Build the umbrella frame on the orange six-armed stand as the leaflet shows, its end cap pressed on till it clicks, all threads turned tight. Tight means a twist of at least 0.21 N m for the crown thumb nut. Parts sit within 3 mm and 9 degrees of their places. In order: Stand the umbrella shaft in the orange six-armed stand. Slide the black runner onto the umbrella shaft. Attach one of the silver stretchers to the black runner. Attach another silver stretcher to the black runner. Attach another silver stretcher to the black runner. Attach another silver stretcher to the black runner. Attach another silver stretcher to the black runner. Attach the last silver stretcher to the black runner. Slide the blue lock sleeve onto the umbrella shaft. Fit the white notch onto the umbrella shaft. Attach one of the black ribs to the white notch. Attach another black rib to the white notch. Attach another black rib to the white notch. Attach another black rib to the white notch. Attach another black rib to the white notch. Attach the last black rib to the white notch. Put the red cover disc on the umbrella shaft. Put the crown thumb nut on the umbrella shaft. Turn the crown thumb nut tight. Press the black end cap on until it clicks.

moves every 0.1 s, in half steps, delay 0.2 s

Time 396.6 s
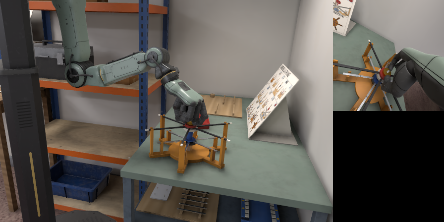C519 R522588474504600497581495441009t524536628i525574630m508554575r486552567e416554521

Rt502509496i501490496
Rt500502499i500497499
Rt500499500i501500500
Ri500501500
Rt500499500
Rt500499500i500500499
Rt500496500i500503500
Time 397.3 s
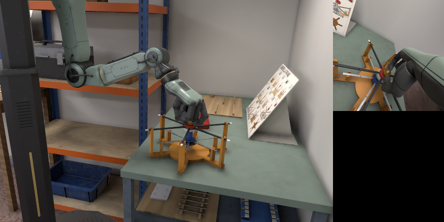C519 R522588474504600497581495441012t524534629i524577631m508554575r486552567e416554521

Rt500492500i499508500m500499505r500498505
Rt499492500i498509500m500498509r500497507
Rt499497500i499505500m500498509r500498509
Rt499501500i499500500m500500507r500499507
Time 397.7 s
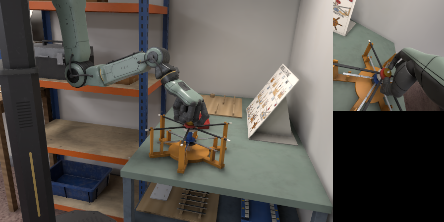C519 R522588474503600497581496441022t524527629i523584631m508553580r487550571e416554521

Rt499503500m500500505r500500505
hold
Rm500500502
Rr500500501
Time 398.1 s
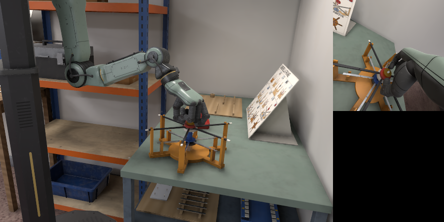C519 R522588474503600497581496441020t522529629i523584631m508552589r487549579e416554521

R500496502
R504486506500498500500
R506478508
R506476506
R502482502500500502500
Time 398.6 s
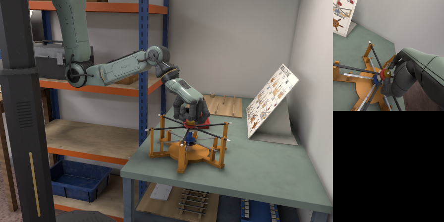C519 R522586475504600497581496442020t522529629i523584631m508552589r487549580e416554521

R500492500
hold
hold
Ri500501501
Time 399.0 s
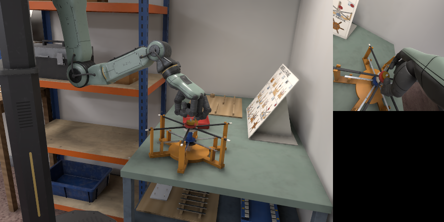C519 R523583476503600497581496442020t522529629i522584631m508552589r487549580e418554520

Rt501496507i499506509
Rt500484517i497520517
Rt499470519i497533516
Rt498466511i499528508
Rt498475502i500519500
Rt498488499
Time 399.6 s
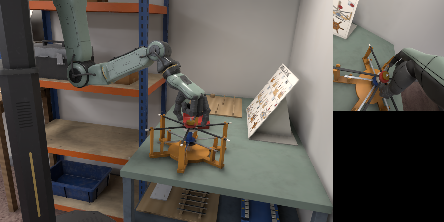C519 R523583476503600497581496442058t522506648i519613650m508552589r487549580e418554520

Rt498495499
Rt499499500
R500492500t500504501i500498501
R500468502t500507501i500494502
R502448508500498500500t500510501i500491502
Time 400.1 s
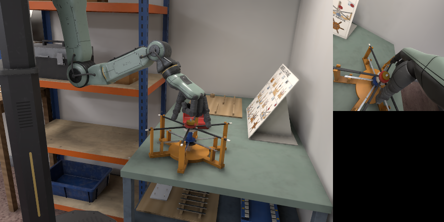C519 R523582476503600497581496442083t519487648i519625648m508552589r487549580e418554520

R501438524500494500500t500510501i500490501
R503440546500490500500t500507500i500490500
R506456570500484500500t500506500i500491499
R509474592500478500500i500490499
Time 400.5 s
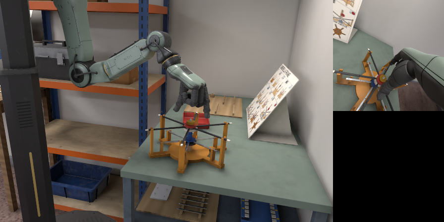C519 R523573478503600497583496444068t519497649i519615651m508552589r487549580e421554519

R513494610502474500500t500502498i500490500
R516512621504470502500t500505499i500490500
R518524623504466502500t500508500i500489500
R520532623506464502500t500510500i500489500
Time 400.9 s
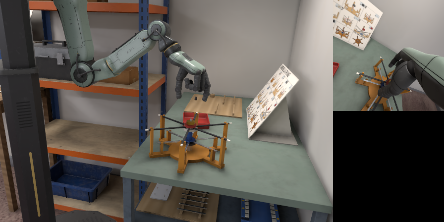C519 R526567501504600497591495460054t520504649i519601650m508552589r487549580e420554522

R520536621506464502500t500511500i500489500
R522538619506464502500t500511500i501489500
R524538619508464502500t500511500i501490500
R524538621508464502500t500511500i500496500
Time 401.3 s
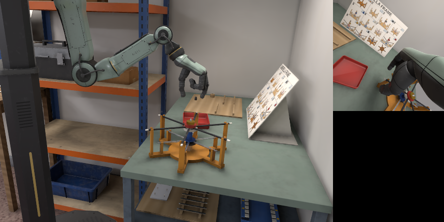C519 R531574528502600500599498485035t519516649i520587650m508552589r487549580e422554525

R526536621508462502500t500510500i500497500
R526534621506462504500t500502500i500499500
R524530621504464504500t501508498i502488497m500500499r500500498
R524526623504466502500t500501500i500499500m500500501r500499500
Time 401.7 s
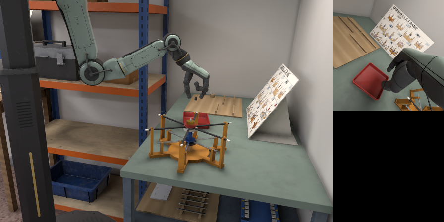C519 R536582555498600504599501514019t519529649i520580650m508552589r487549580e430552528

R522522625504468502500t500503501
R520520627504470502500t500499501r500500501
R518516627502474500500t501513497i502488497m500500498r500501498
R516514627500476498500t500502500i500501500m499500500r500501500
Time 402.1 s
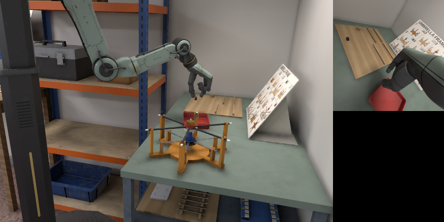C519 R541587578494600504593504536015t520531649i521577650m508552590r487548579e439549534

R512514628500476498500r500500501
R508516628502478496500m500500501
R506516628502482494500
R504518624500484494500
